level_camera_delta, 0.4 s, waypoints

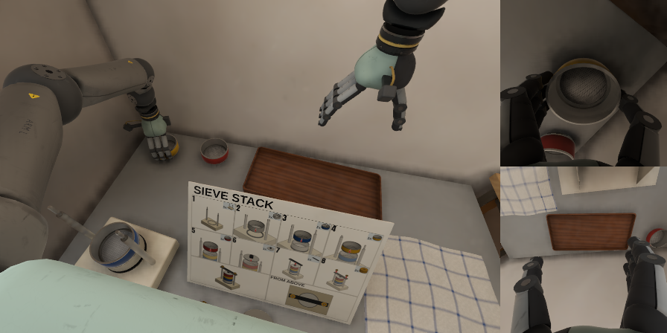R 229 328 376, 0 100 0, -97 0 24, 126, tips 0 -75 145, 23 74 147, 0 74 147, -23 74 147. L -326 657 598, 0 100 0, -20 0 98, 98, tips 0 58 145, 23 -53 147, 0 -58 146, -23 -55 147. Base. Camera 689, 0 80 60, 100 0 0

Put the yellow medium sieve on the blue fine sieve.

R500500500 L499499500500500499484t500485502i500509500m500512501r500509500 B500499500
